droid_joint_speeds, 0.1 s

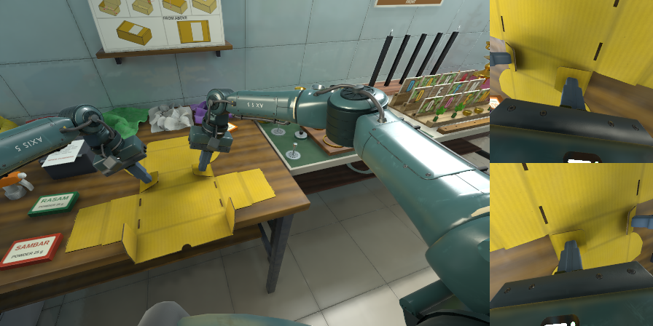R joints 90 18 -102 58 -67 67 -145, 597 -62 29, 2 35 -94, 1 94 35, 0. L joints 86 23 -93 60 -75 71 -147, 598 97 30, 2 -34 -94, 1 94 -34, 0. Torso joints 261. Base. Camera 110 -28 439, 72 -25 -64, -33 -95 0

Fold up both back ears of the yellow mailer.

[-0.05, -0.02, 0.00, -0.07, 0.00, -0.01, -0.06, 1.00, -0.02, 0.02, 0.00, -0.02, 0.00, 0.00, -0.04, 1.00, 0.000, 0.000, 0.000, 0.00]
